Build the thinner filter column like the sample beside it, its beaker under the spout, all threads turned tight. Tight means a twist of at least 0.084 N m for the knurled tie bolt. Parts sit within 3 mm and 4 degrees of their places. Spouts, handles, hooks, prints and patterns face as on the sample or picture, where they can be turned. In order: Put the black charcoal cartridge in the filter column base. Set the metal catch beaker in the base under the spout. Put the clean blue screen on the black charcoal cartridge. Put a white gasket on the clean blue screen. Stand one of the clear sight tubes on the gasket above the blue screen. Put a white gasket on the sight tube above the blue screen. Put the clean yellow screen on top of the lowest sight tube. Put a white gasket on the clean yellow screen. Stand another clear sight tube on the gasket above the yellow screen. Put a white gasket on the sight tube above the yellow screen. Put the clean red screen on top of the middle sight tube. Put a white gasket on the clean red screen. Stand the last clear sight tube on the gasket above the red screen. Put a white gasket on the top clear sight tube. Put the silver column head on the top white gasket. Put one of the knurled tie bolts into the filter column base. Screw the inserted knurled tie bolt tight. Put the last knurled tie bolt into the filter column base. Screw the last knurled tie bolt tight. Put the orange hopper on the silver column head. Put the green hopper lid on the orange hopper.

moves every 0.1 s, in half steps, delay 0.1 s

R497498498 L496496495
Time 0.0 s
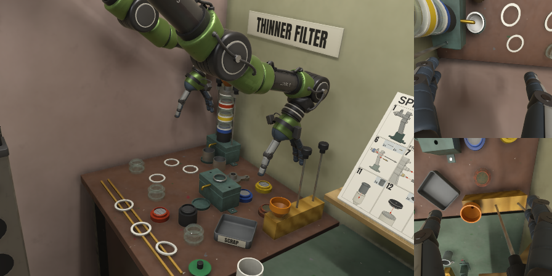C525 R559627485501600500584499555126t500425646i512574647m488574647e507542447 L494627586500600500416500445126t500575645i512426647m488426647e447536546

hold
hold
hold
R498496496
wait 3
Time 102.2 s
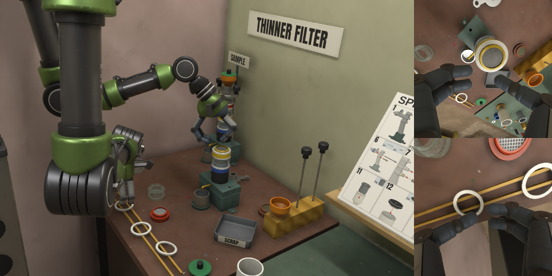C525 R447661484500600500532500405014t500484630i512515630m488515631e450586384 L511621505513599496595486473036t500528630i512474631m488474631e404588501

R548446431500484500500 L424532503503540507500t500510508i500491507m500491507
R556452419500482500500 L414540504503544507500t500505504i500494504m500494504
R558462418500482500500 L409546504503546507500m500496503
R554472425500484500500 L409548504503548507500
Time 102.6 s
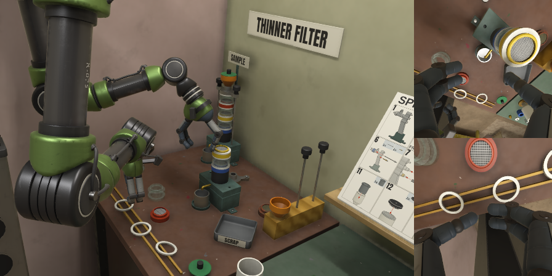C525 R456652471500600500541501409014t500484630i512515630m488515631e441582372 L497627505508600495586491450063t500541640i512461641m488460641e394589500

R541488443500488500500 L409554504505548508500
R526500460498490499500 L409560504505548508500
R513506478 L407572503506548506500
R506504490 L409582504506546506500
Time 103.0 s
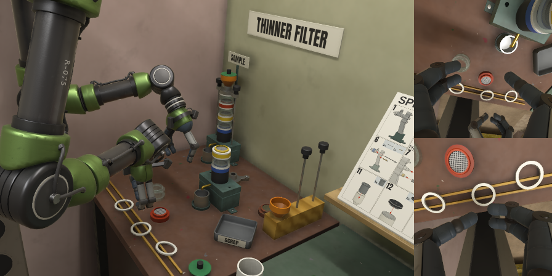C525 R462650463499600500547500412014t500484630i512515630m488515631e433580371 L481637506503600497569495428064t500541640i512460641m488460641e385589497

L416594503506544506500
L426598502504538505500
L445588502503528502500
L465570500502516501500
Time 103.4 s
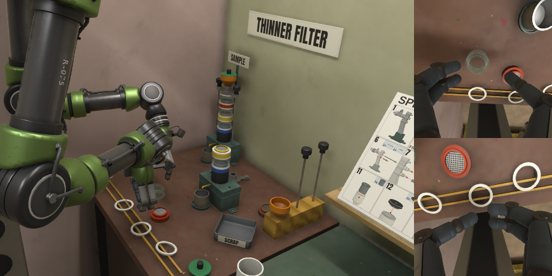C525 R462651462500600500547500412014t500484630i512515630m488515631e433580371 L470651507500600499552499415064t500541640i512460641m488460641e379589495

L484542500502508501500
hold
hold
hold
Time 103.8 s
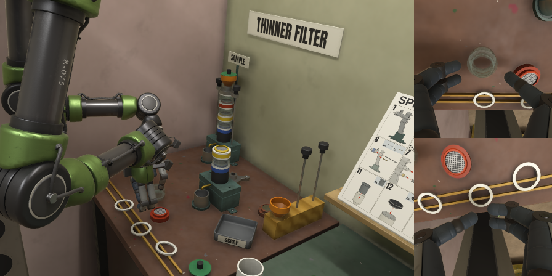C525 R462651462500600500547500412014t500484630i512515630m488515631e433580371 L467658507500600500548500412064t500541640i512460641m488460641e378588495

hold
L499512502
L498526503
L498542503
L499550502
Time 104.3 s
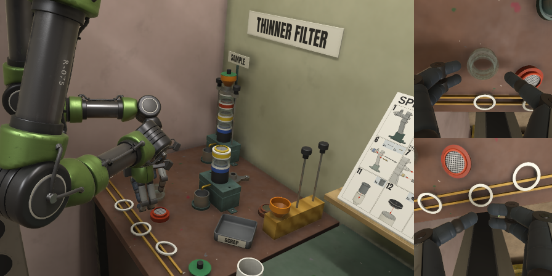C525 R462651462500600500547500412014t500484630i512515630m488515631e433580371 L467661507500600500548500412064t500541640i512460641m488460641e378588495

L499548502
L498538499
L498524499
hold
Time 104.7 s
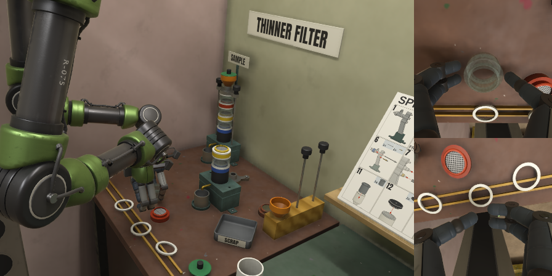C525 R462651462500600500547500412014t500484630i512515630m488515631e433580371 L467669508500600500548500412064t500541640i512460641m488460641e380589495

hold
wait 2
Lt500495493i500505493m500505493
hold
Lt500495493i500505493m500504493
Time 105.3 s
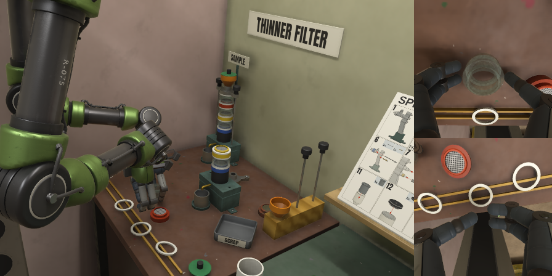C525 R462651462500600500547500412014t500484630i512515630m488515631e433580371 L467669508500600500548500412061t500540638i512462639m488462640e380589496

Lt500495495i500505495m500504495
Lt500495496i500505497m500505496
Lt500501500i500499500m500500499
Lt500498500i500501500m500501500
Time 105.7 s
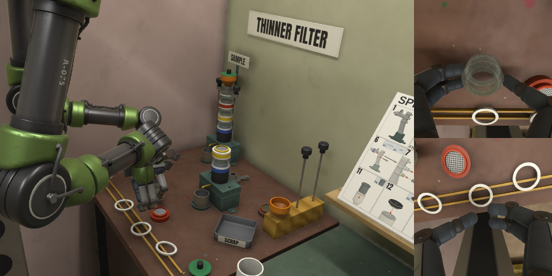C525 R462651462500600500547500412014t500484630i512515630m488515631e433580371 L467669508500600500548500412050t500534631i512468632m488467632e380589496

Lt500495500i500503500m500502501
Lt500492498i500505499m500504500
hold
R496494502 L500492500m500505499
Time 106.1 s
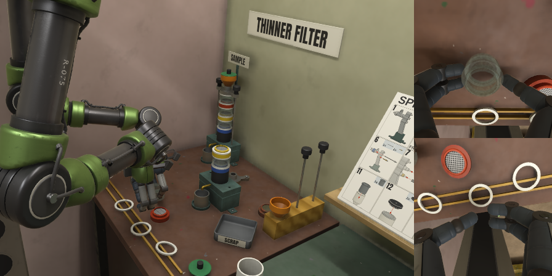C525 R462651462500600500547500412014t500484630i512515630m488515631e433580371 L467669508500600500548500412049t500533631i512467632m488467633e380589496

R493486508 L500482500
R482486522 L503462499
R470498542 L510440499
R455516564 L526420499
